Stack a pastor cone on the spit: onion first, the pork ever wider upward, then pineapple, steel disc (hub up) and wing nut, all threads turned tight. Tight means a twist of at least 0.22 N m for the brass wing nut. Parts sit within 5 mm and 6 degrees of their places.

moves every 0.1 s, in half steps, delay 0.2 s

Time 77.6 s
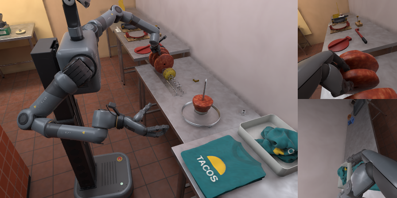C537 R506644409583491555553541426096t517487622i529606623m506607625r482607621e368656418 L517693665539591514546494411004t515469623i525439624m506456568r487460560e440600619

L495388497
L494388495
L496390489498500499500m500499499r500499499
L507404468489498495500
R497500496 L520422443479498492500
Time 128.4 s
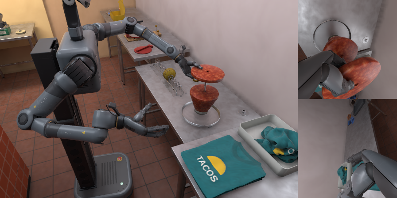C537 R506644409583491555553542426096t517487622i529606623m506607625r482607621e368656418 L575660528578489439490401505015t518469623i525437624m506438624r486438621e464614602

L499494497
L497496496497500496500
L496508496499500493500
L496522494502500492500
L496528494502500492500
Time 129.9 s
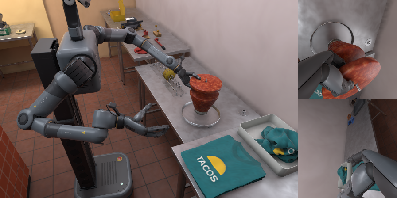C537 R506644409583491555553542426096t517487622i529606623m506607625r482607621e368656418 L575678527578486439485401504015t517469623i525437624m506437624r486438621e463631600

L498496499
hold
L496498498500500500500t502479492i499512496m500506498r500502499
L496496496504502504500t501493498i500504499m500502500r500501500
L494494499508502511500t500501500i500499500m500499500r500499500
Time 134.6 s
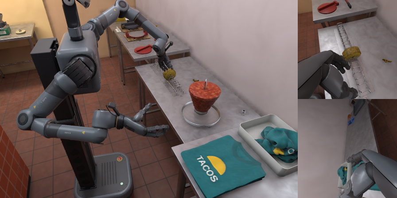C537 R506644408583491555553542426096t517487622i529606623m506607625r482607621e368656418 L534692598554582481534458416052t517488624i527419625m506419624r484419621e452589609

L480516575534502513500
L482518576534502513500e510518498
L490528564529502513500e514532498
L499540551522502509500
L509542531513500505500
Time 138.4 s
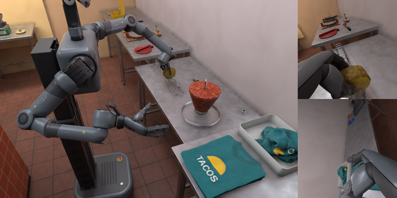C537 R506644409583491555553542426096t517487622i529606623m506607625r482607621e368655418 L536713628539591515535500406033t517479624i526429625m506429625r485428621e463610603

L496414476491500496500
L507424454480500490500
L520438438471498487500
L528450431467498486500
L530460428467500486500
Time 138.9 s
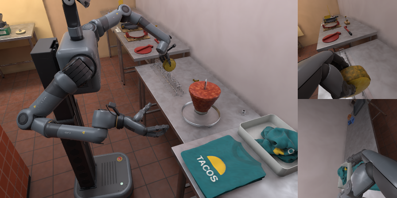C537 R506644409583491555553541426096t517487622i529606624m506607625r482607621e368656418 L535693622543590508535492407033t517479623i526429625m506429624r485428621e455596609

L530462428468500484500e489488504
L529462429466498483500e492490503
L530462428465498485500
L529462429465498485500
L529462429466500483500
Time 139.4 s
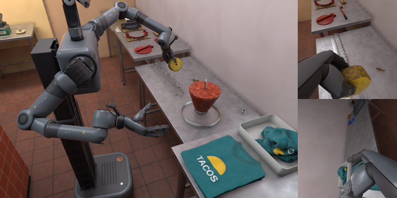C537 R506644409583491555553542426096t517487622i529606623m506607625r482607621e368656418 L543681601555581482532459415033t517479623i526429625m506429624r485428621e451592611

L529462429466500483500
L530462428467498486500
L528464427467498486500
L528464427466500483500
L529464429466500483500
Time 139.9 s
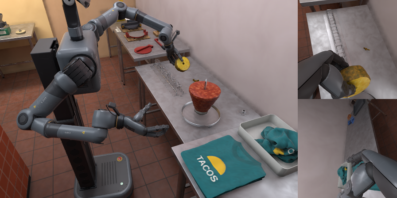C537 R506644409583491555553542426096t517487622i529606623m506607625r482607621e368656418 L552670581566563460526430433033t517478623i526429625m506429624r485428621e450593612

L530464428466498483500
L528464427466498483500e515510492
L529466425465500485500
L531466426467500486500
L532470424468498484500
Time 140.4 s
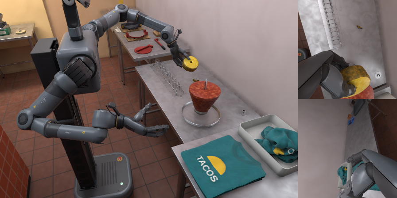C537 R506644409583491555553542426096t517487622i529606623m506607625r482607621e368656418 L561660560574537445514410459033t517478623i526429625m506429624r485428621e452596611

L534480423470498485500
L537496422473500487500
L538510425477500488500
L538520429480498490500
L532522440486498493500
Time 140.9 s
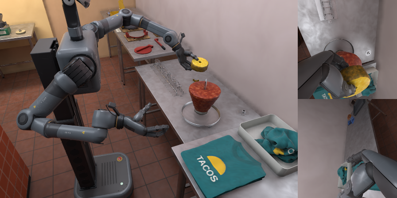C537 R506644409583491555553542426096t517487622i529606623m506607625r482607621e368656418 L570653539578510438502401487033t517478623i526429625m506429624r485428621e460604606

L525518454489500495500
L513512473494500495500
hold
hold
hold
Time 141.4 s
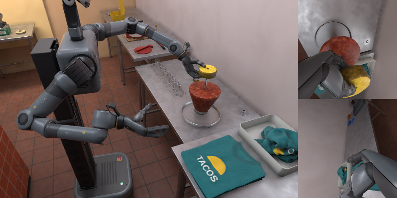C537 R506644408583491555553542426096t517487622i529606623m506607625r482607621e368656418 L579658525579498438496400499033t517478623i526429625m506429624r485428621e468614598

hold
R500500500 L499512497497500501500
R498500499 L498524495496500503500
L498530495498500504500
L497528496
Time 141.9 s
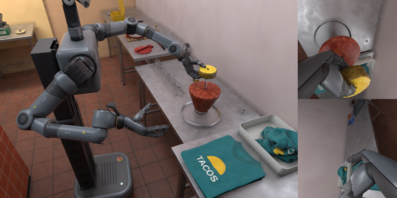C537 R506644408583491555553542426096t517487622i529606623m506607625r482607621e368656418 L578659525579497439496400500033t517478623i526429625m506429624r485428621e468615598

L496532498
L497532501t503483496i499511497
L499532502
L500530500
L498528499
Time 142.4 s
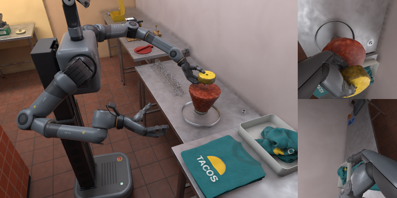C537 R506644408583491555553542426096t517487622i529606623m506607625r482607621e368656418 L578668524579498439498400501033t517478623i526429625m506429624r485428621e468620597

L498518499
L498490499
L498472499
L500480500498500499500
L500504500
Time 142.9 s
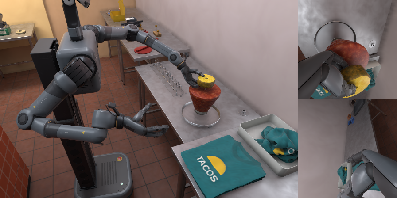C537 R505644408583491555553542426096t517487622i529606623m506607625r482607621e368656418 L578673524579498439498400501033t518478623i526429625m506429624r485429621e468624596

L499508502
hold
Lt500483496
hold
L498498499501500503500t500487497i499508498m500504499
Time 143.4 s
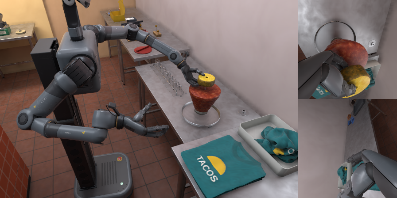C537 R506644408583491555553542426096t517487622i529606623m506607625r482607621e368656418 L578672524579498439498400501033t518478623i526429625m506429624r485429621e468624596

L498498499506500510500t501496500i500503500m500502500r500501500
L497496501514500516500t501501500i500499500m500499500r500499500
L494498504517500520500t501501500i500499500
L490502506518500522500t500502500i500499500m500498500r500498500
L488506510518500522500t500502500i500499500m500498500r500497500e516462481
